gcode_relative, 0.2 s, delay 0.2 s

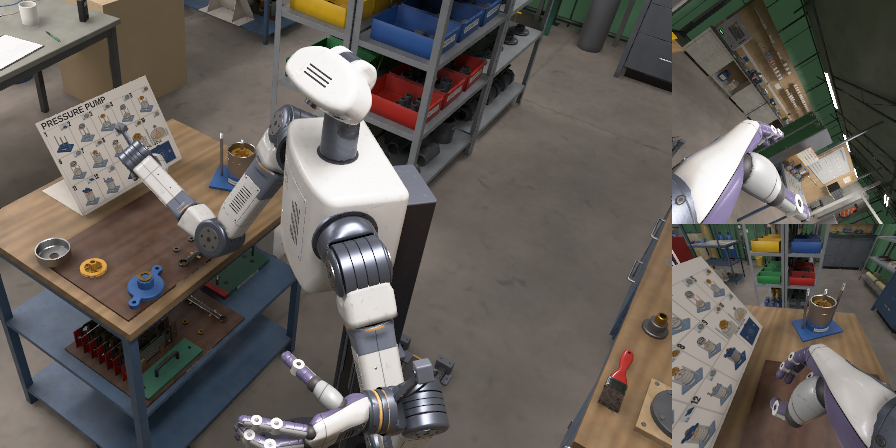R 398 -640 159, 36 -43 -83, -86 -50 -11, 28, tips 15 26 124, 24 68 125, 6 69 125, -10 41 66, -21 39 59. L 291 477 592, 74 -65 16, -66 -75 3, 96, tips 15 12 123, 21 -106 124, 4 -106 125, -13 -107 122, -28 -104 102. Base. Camera 437 986 1324, -29 -72 -63, -95 29 11

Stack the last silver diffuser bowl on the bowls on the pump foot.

T1 G91 G1 X44.6 Y17.8 Z-9.0 A0.2 B-0.8 C7.9 S30.7
